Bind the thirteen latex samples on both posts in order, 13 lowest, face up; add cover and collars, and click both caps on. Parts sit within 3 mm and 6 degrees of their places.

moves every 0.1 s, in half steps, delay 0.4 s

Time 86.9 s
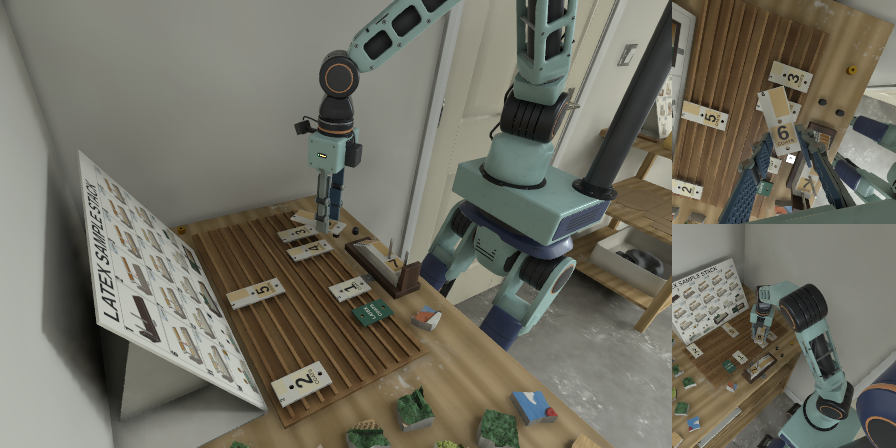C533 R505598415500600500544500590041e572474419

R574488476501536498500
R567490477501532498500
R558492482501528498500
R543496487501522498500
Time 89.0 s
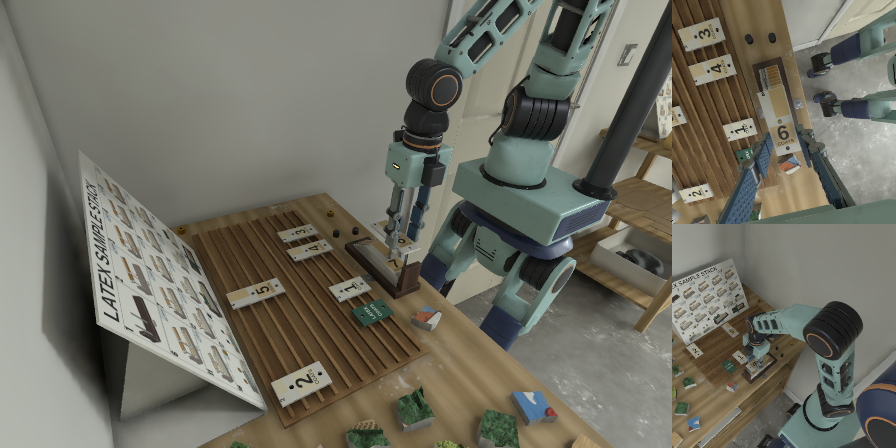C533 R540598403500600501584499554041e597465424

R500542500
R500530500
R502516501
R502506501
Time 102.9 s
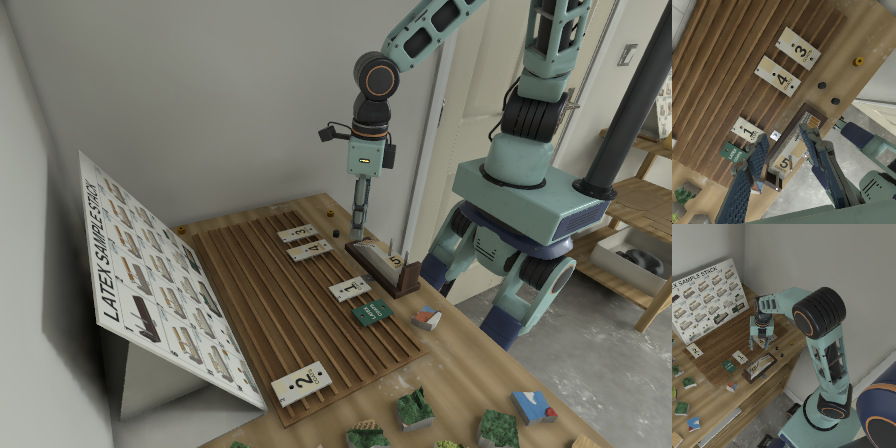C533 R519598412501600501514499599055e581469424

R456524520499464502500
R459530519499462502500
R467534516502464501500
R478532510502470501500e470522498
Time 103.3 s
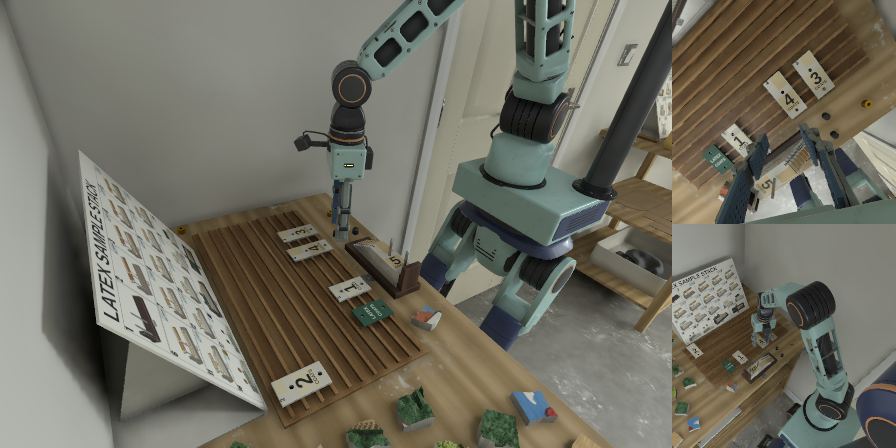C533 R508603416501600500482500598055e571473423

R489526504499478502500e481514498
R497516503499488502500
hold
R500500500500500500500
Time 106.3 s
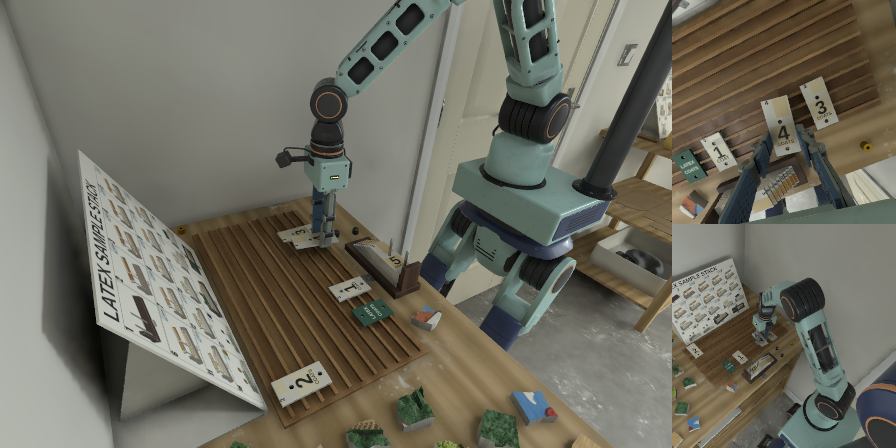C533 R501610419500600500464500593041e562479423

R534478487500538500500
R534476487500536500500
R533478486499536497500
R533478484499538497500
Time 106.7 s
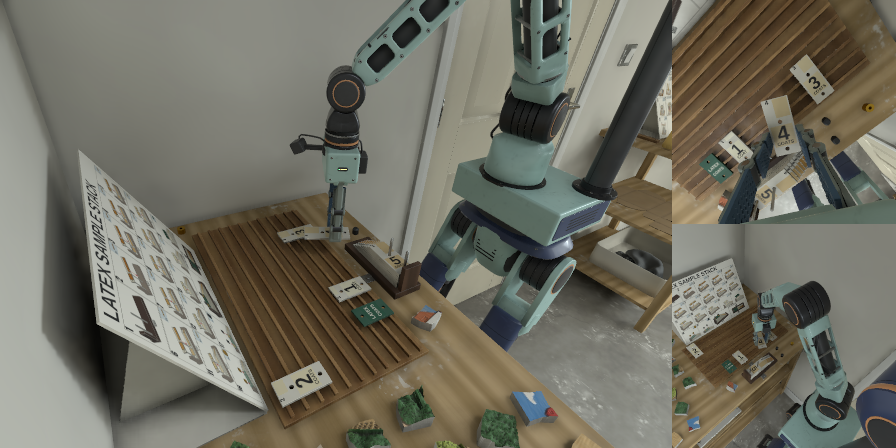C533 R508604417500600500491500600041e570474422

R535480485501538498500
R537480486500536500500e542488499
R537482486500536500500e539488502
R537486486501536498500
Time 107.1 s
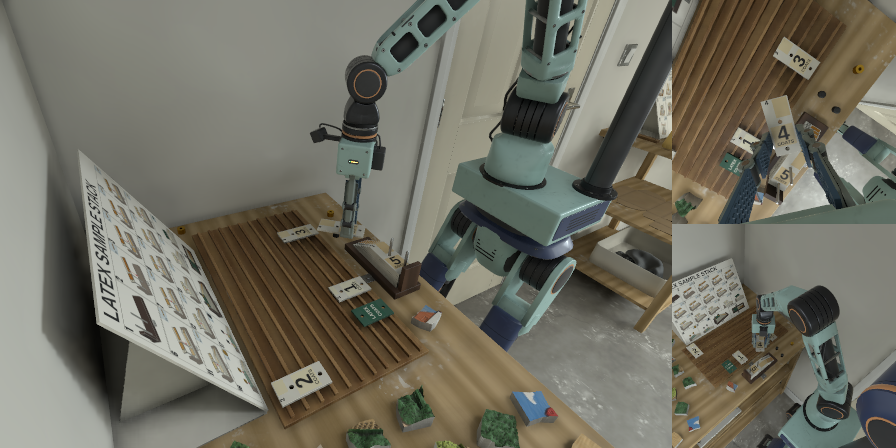C533 R515599414500600500519500598041e579470422

R538488484501538498500
R540492483500538500500
R540492483500538500500
R540494485500538500500
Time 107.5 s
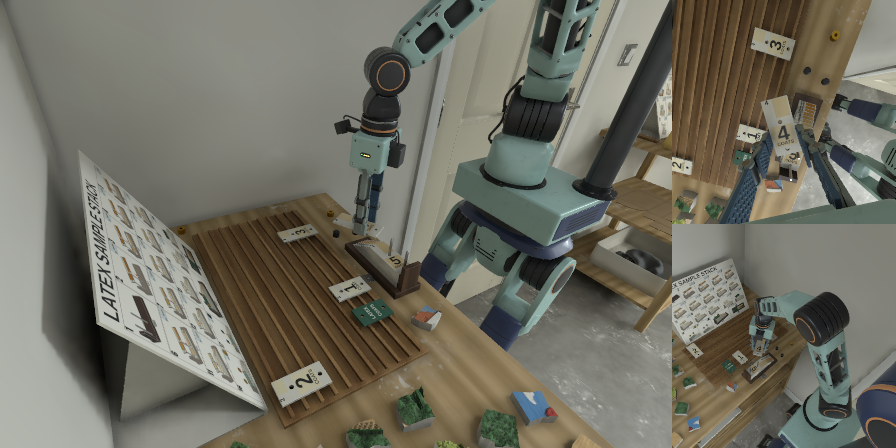C533 R523595411500600500546500589041e587468423

R538496484501536498500
R533498486501530498500
R527498488501526498500
R516498494498514499500
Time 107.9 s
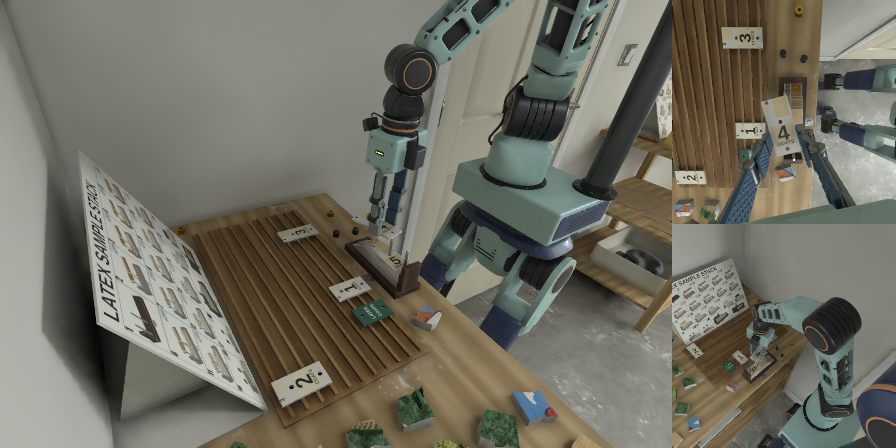C533 R532593407500600500569500572041e594465425

hold
R500500500500502500500
R500500500
hold
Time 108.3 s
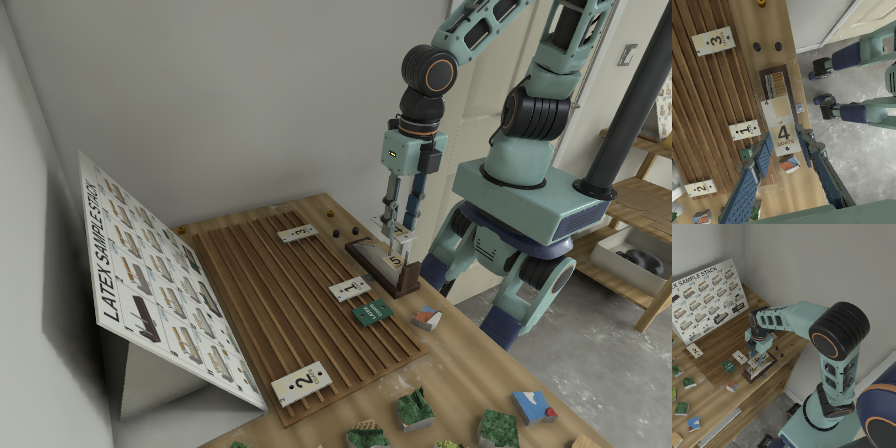C533 R538593405500600501583499556041e599464427

hold
R505514494
R508526486
R506528487
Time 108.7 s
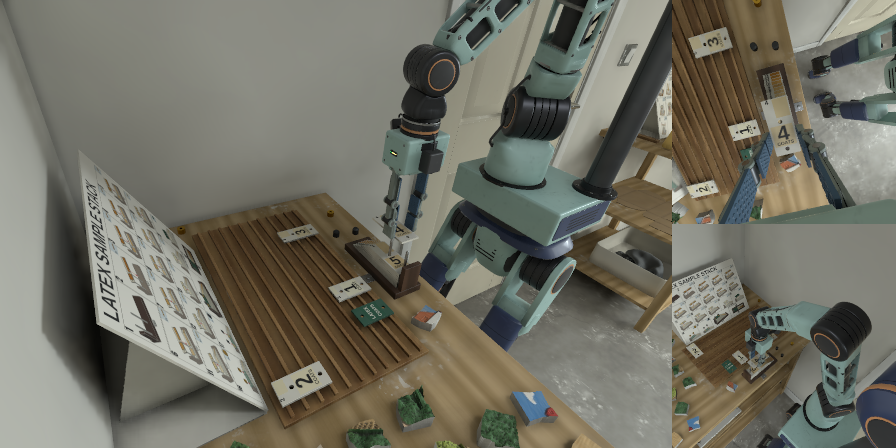C533 R538593405500600501584500554041e599464428

R502522495
R502520501
R499520502
R500526500
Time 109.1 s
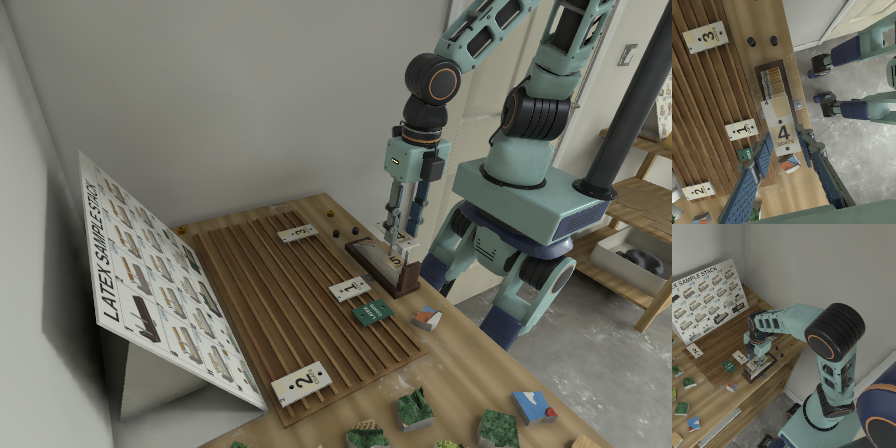C533 R539596403500600501584499554041e599465425

R500532500
R500536500
R500532500
R500524500
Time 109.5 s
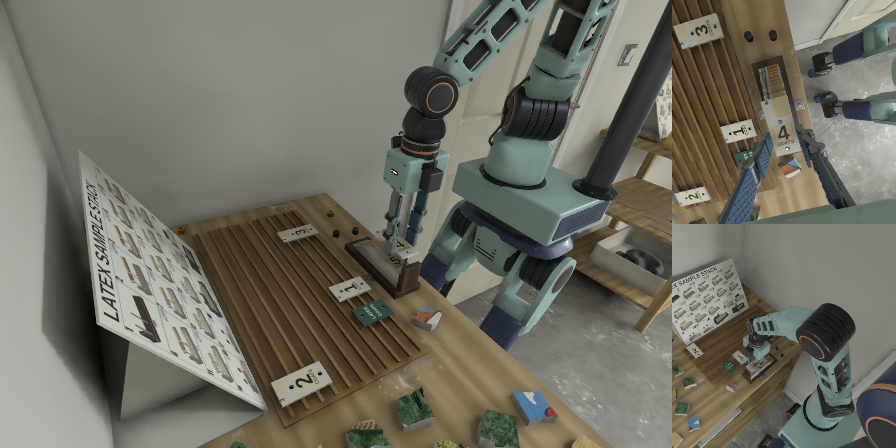C533 R540601403500600501584499555041e597466421

R500514500
R500506500
R500502500
hold
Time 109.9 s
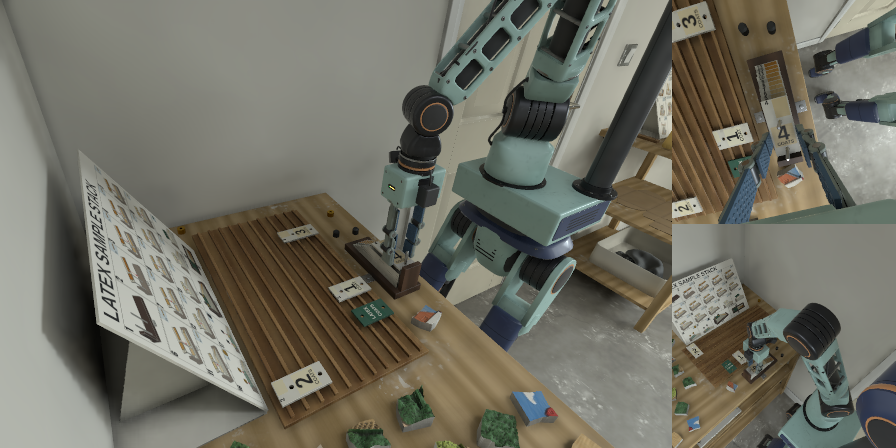C533 R540608403500600501584499555041e593469416

hold
R500500500500500500514
hold
hold
hold
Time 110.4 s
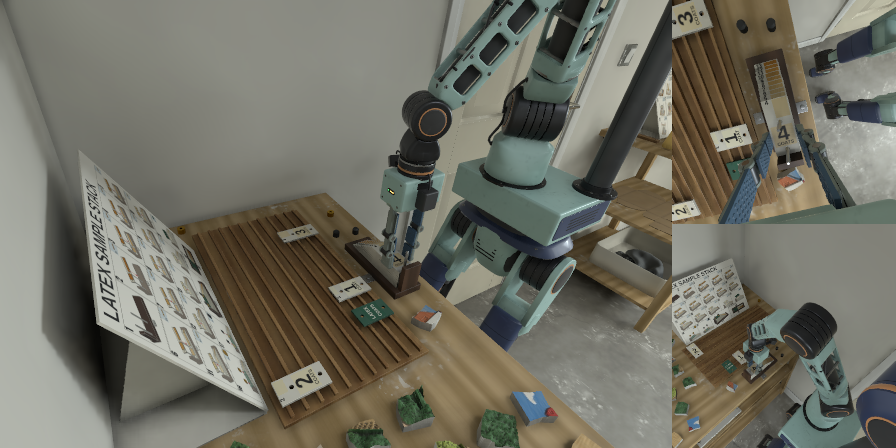C533 R540609403500600501584500555041e592470415

hold
hold
hold
hold
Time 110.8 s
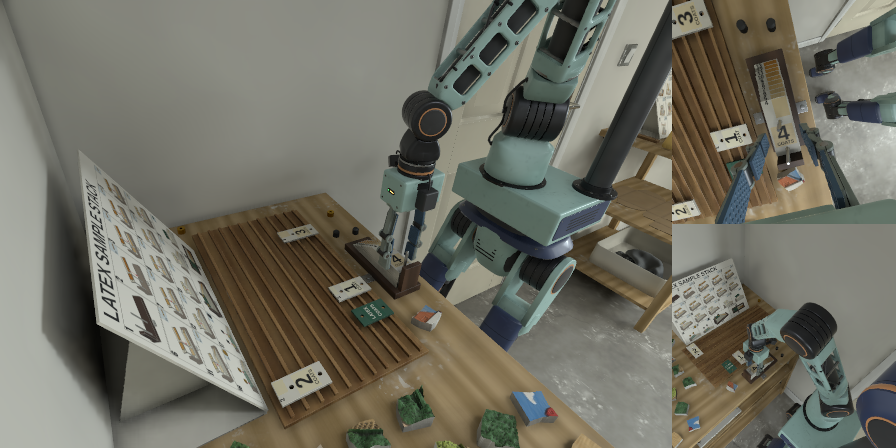C533 R540609403500600501584500554055e592470415

R500478500500494500500
R500454500500484500500
R499440502500474500500
R496442505500466500500
R476456515500464500500
R457474527500462500500
R448490534501462498500
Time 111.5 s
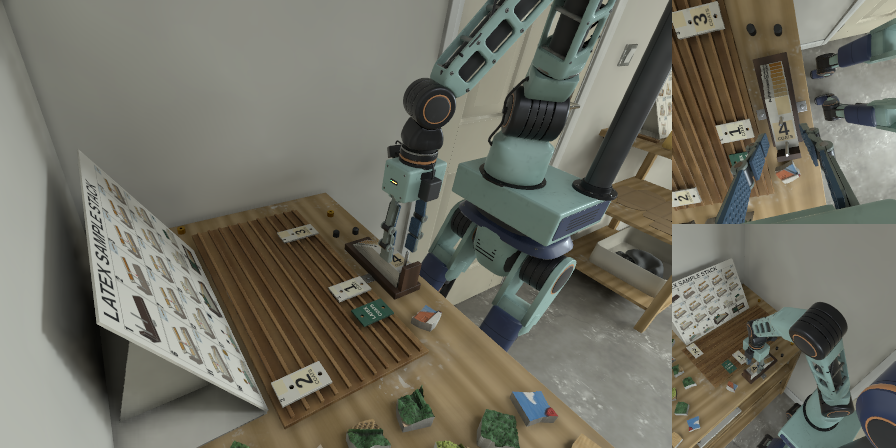C533 R540603403500600500579500561055e595468419

R446498533500462500500
R445506535502462501500
R447510535502462501500e463514484
R447514535500462500500e460516486
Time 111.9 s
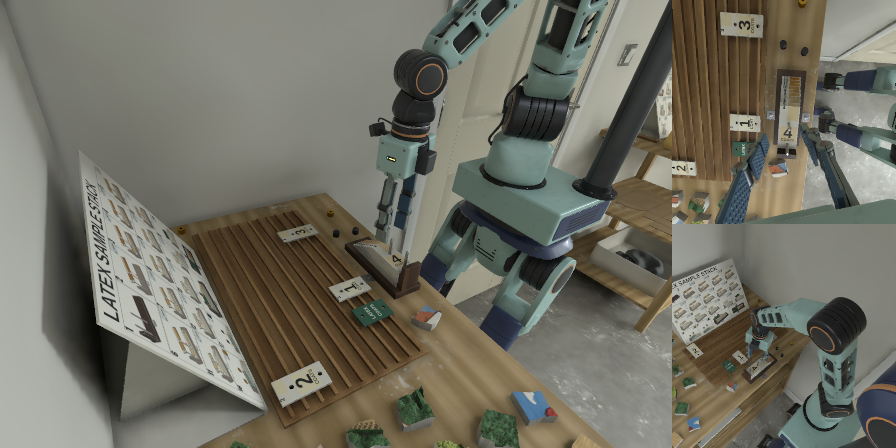C533 R533595407500600500559500581055e595464427

R445516535499462502500
R448518534499462502500
R448518534501462503500
R448520534502462501500
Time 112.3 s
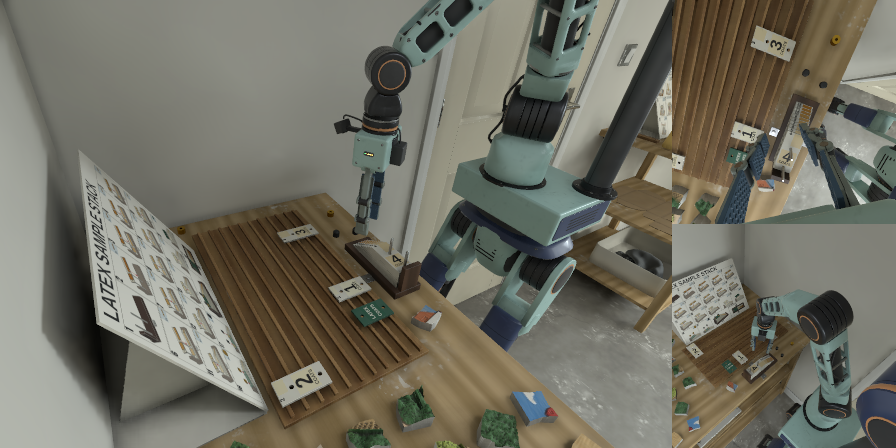C533 R523595413500600500537500593055e587467425

R448520534500462500500
R447520535500462500500
R447518535499462502500
R448520534499460502500
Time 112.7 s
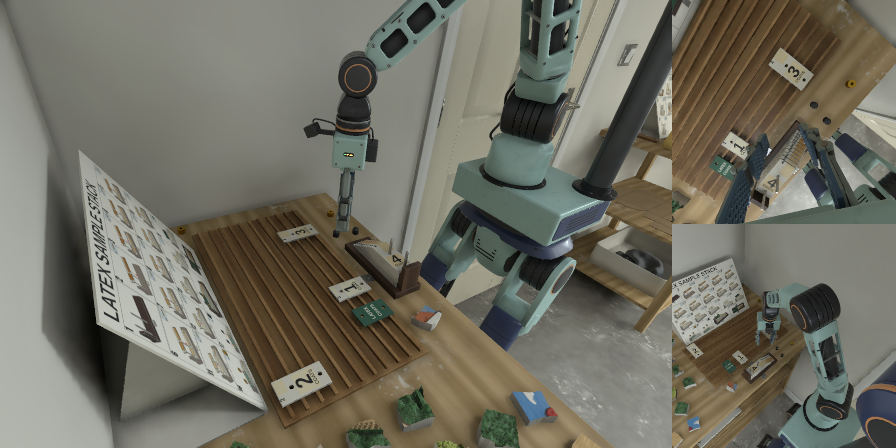C533 R510600421500600500505500600055e577471424

R448522534499462502500
R454526530501464503500
R459530528501466503500
R475532517500472500500
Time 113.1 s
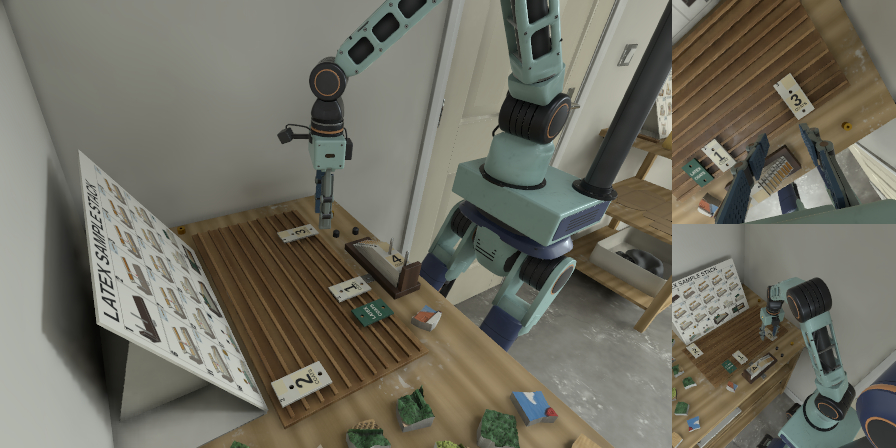C533 R498604429501600500476500597055e565476426

R488528508500480500500
R495516502
hold
R500500500499500502500
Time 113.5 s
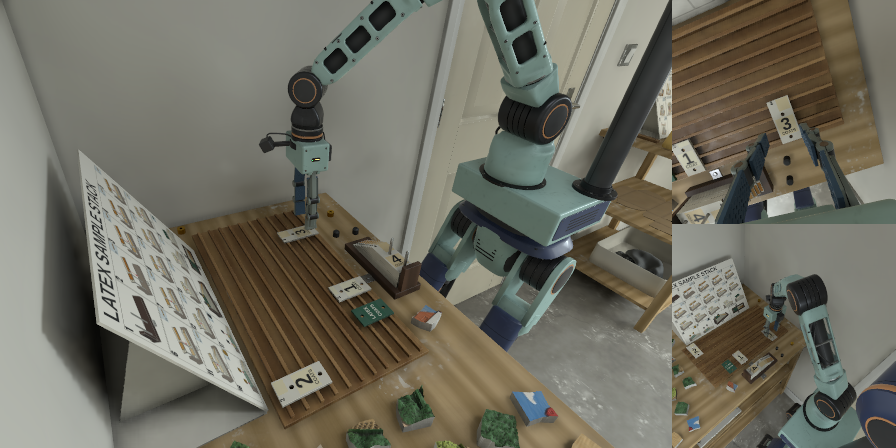C533 R489610435501600500451500587055e555481429

hold
hold
R502512501
R504522502
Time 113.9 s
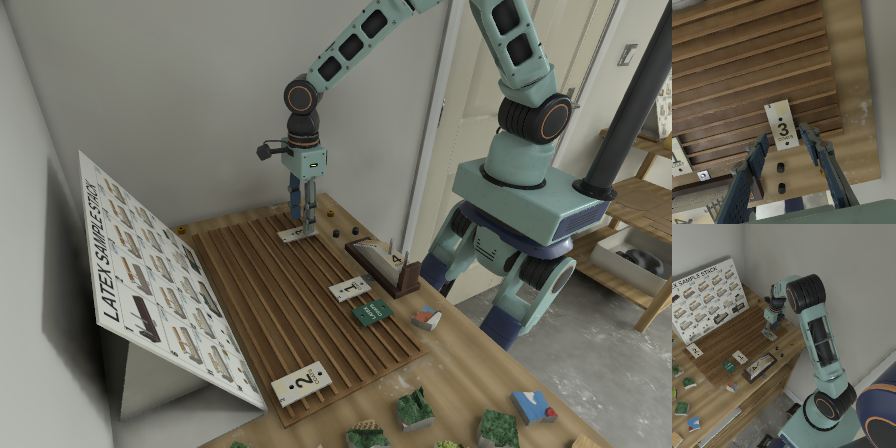C533 R488613435500600500446500584055e552484430

R502526501
R502520501
R500512500
hold
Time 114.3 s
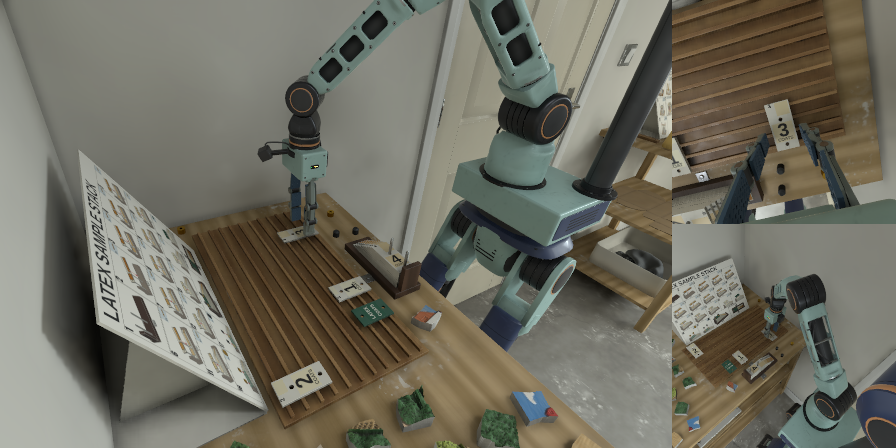C533 R488615435500600500446500584055e551484430

hold
R500500500500502500477
hold
hold
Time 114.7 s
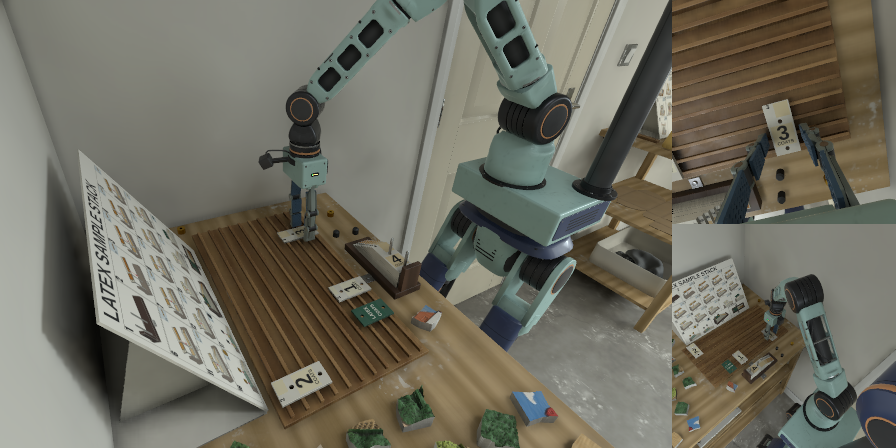C533 R488619435500600500446500584055e549486430

hold
hold
hold
hold
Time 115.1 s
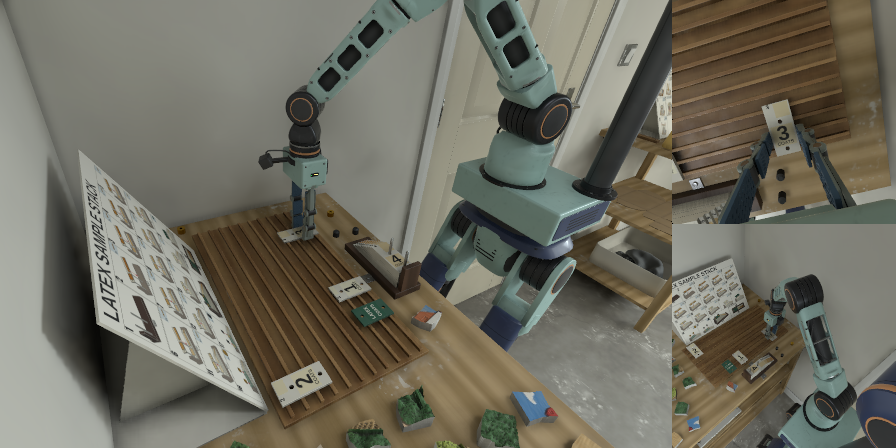C533 R488619435500600500446500584041e549486430

hold
R505482498500506500500
R509462495500512500500
R518454488500524500500
R528460482501534498500
R535468476501536498500e542478475
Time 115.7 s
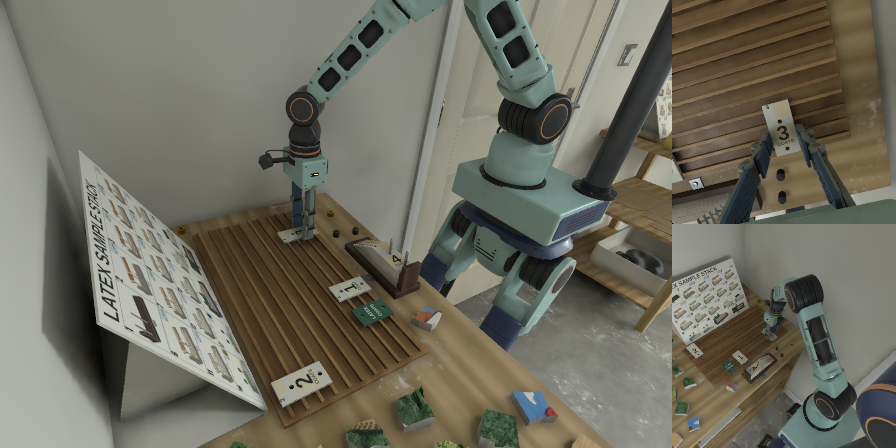C533 R488619435500600500446500584041e549486430

R540474474500538500500
R543478473500538500500
R543480473500538500500
R543480473501538498500
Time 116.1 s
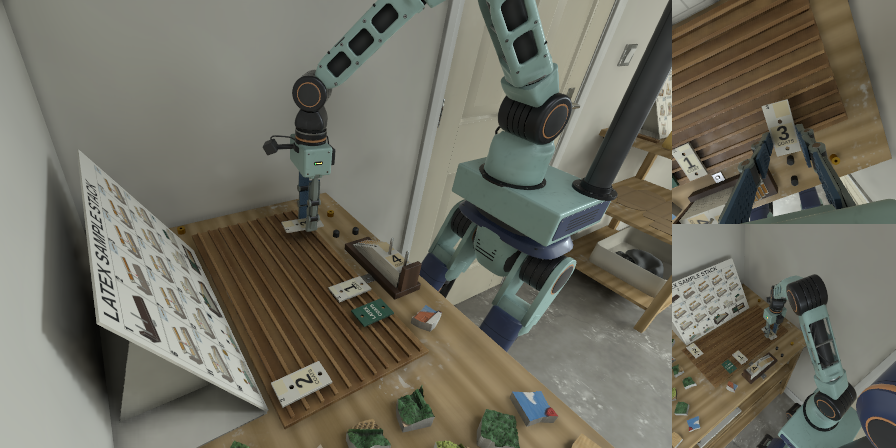C533 R492610433500600500462500592041e556480428

R543480473501538498500
R541480472500536500500
R543480473498538499500
R543480473499538497500
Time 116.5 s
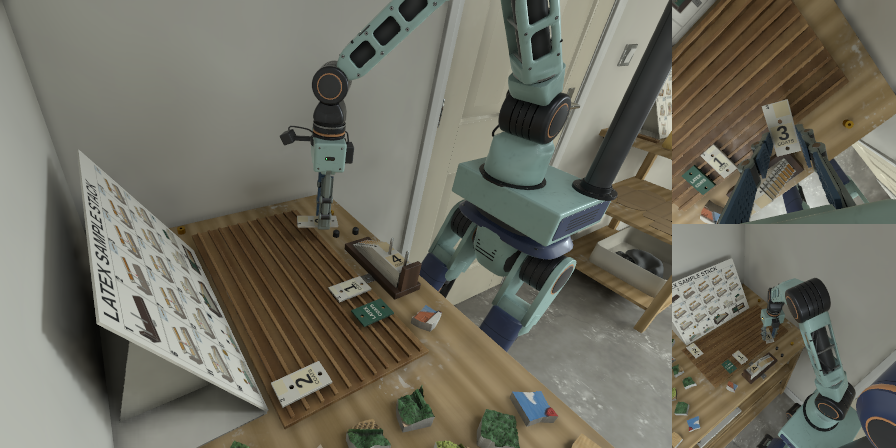C533 R501605428499600500490500599041e566475425

R544480471501538498500
R544480471501538498500
R545480472500538500500
R545484474500538500500
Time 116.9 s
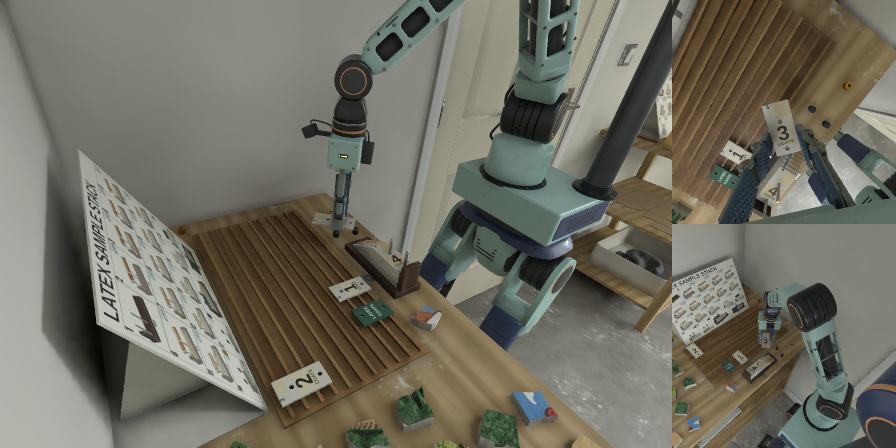C533 R510600422499600500518500598041e576471423

R545488474500538500500
R544490471499538497500
R544490469499538497500e537492501
R546492470500538500500
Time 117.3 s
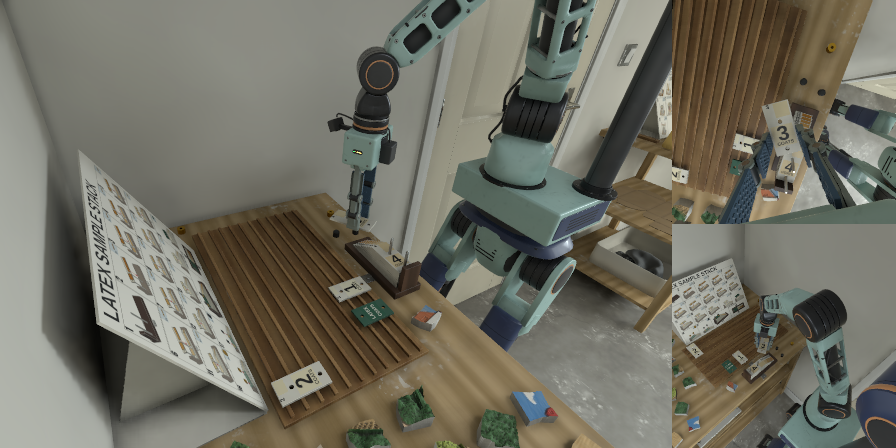C533 R520596416499600500545500589041e586468424

R545494472500536500500
R536496479501530498500
R527498484501522498500
R514498489498512499500
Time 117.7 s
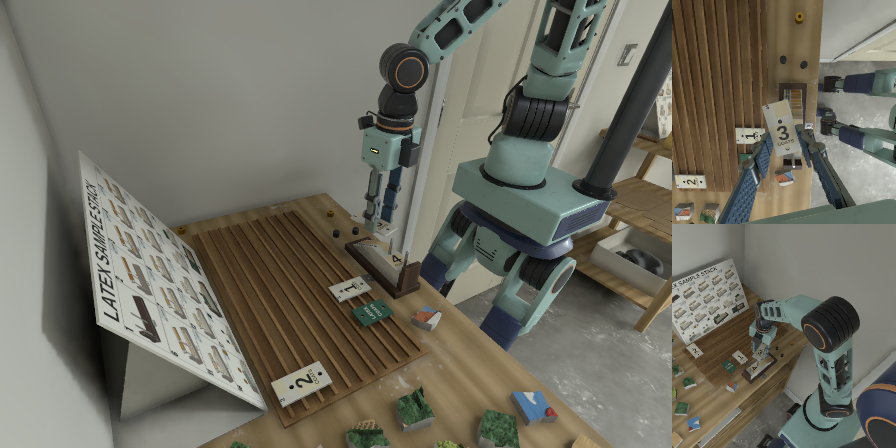C533 R529594411500600500566500575041e594465425

hold
hold
hold
hold
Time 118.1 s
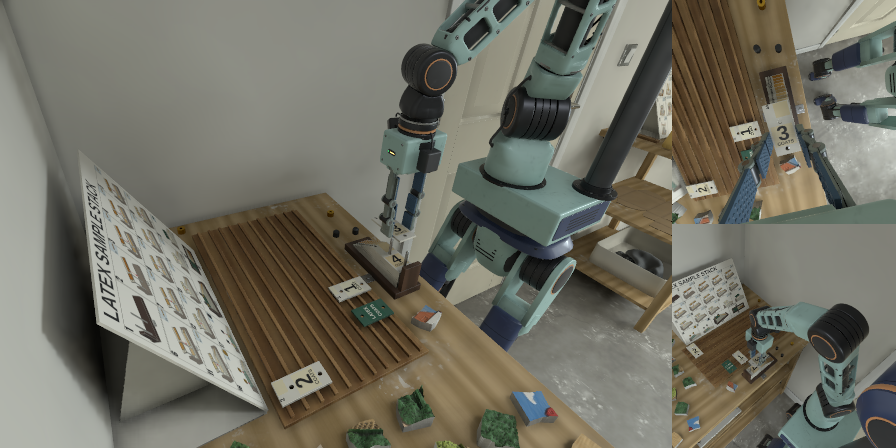C533 R538593405500600501583500555041e600464426

R505514494
R508526486
R507528490
R502522496
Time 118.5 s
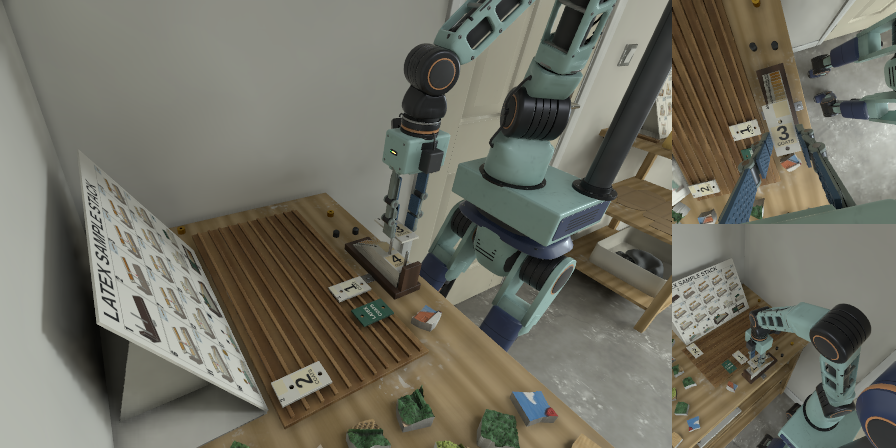C533 R538592405500600500584500554041e600464427

R500520500500500500500
R499522502
R500524500
R500528500
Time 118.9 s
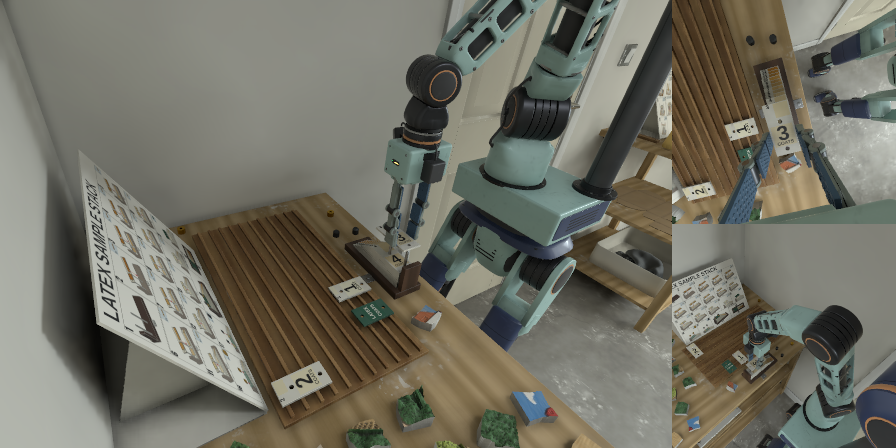C533 R540597403500600501584500554041e599465423

R500530500
R500528500
R500522500
R500514500
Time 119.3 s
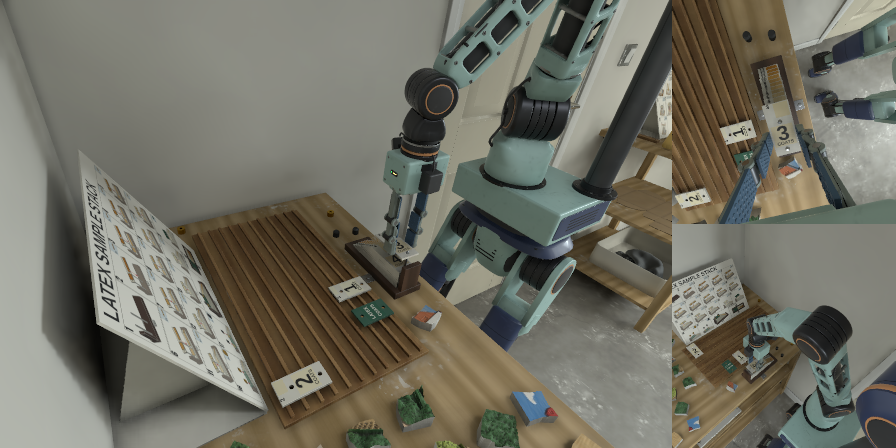C533 R540601403500600501584500554041e597467419

hold
hold
R500500500
hold
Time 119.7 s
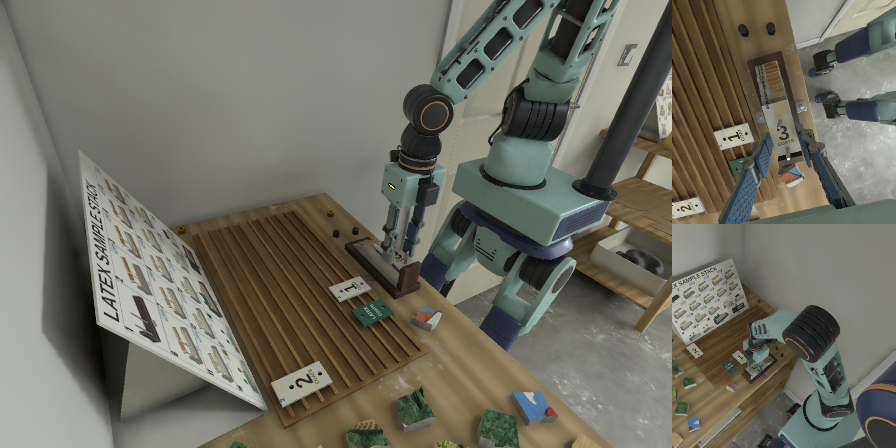C533 R540607403500600501584500554041e594470415

R500500500500500500514
hold
hold
hold
hold
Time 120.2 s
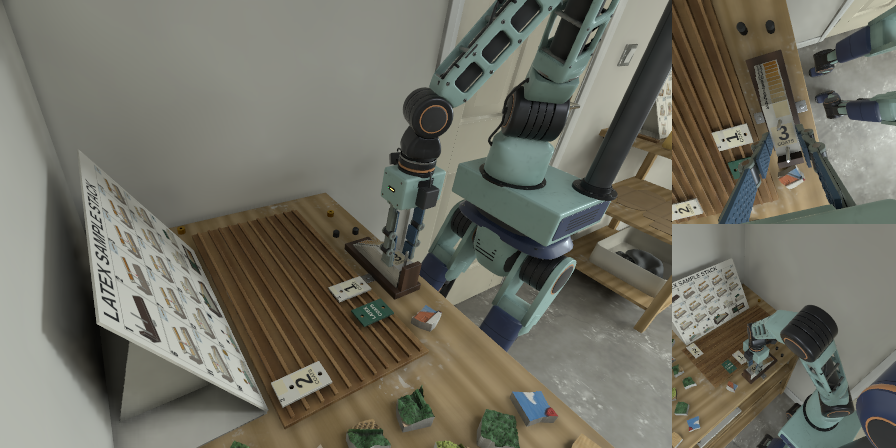C533 R540608403500600501584500554041e594470414

hold
R500480500500494500500
R500458500500488500500
R497440497500478500500
R492440488500468500500
